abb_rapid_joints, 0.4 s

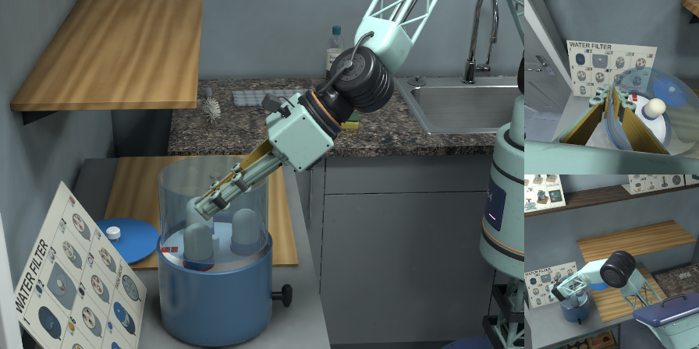R joints -43 37 99 -88 29 122, 863 554 296, 76 5 -65, 0 -100 -8, 8. Torso joints 216. Camera 837 1749 946, -5 -89 -45, -100 5 0
MoveAbsJ [-43.0,37.3,99.1,-87.9,28.9,121.5], vmax, fine, tool0;
g_MoveTo 7.6;
Set_torso [216.2];

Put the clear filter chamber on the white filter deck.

MoveAbsJ [-43.2,37.7,99.2,-88.5,29.3,121.9], vmax, fine, tool0;
g_MoveTo 0.3;
